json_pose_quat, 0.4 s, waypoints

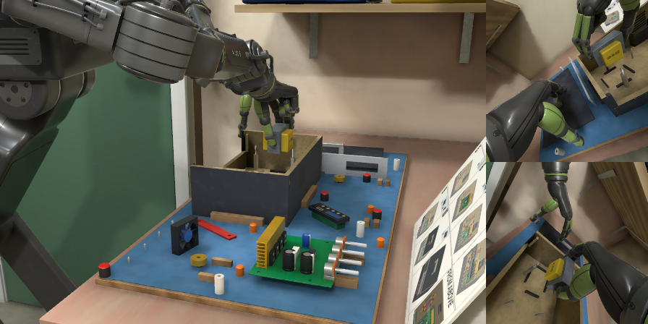R 461 80 123, 23 20 -95, 24 94 25, 61, tips 16 9 125, 23 84 125, 6 85 125, -10 43 56, -22 41 51. L 420 238 89, 17 -4 -98, -97 17 -18, 96, tips 15 12 123, 21 -106 124, 4 -106 125, -13 -107 122, -28 -104 102. Base. Camera 517 -1015 390, -11 95 -29, 99 12 -1
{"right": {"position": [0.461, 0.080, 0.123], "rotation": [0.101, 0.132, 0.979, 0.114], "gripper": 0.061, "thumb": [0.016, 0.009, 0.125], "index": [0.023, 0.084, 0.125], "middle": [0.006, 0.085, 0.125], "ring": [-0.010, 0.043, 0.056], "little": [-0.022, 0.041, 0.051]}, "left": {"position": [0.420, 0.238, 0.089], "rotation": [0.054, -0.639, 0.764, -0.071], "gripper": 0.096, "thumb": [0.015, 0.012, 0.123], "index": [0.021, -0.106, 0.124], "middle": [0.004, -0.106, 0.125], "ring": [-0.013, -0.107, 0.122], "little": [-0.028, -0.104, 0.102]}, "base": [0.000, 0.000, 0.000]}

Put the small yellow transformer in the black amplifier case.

{"right": {"position": [0.451, 0.083, 0.076], "rotation": [0.099, 0.125, 0.981, 0.114], "gripper": 0.046, "thumb": [0.017, 0.039, 0.119], "index": [0.023, 0.069, 0.124], "middle": [0.006, 0.071, 0.122], "little": [-0.021, 0.041, 0.051]}}
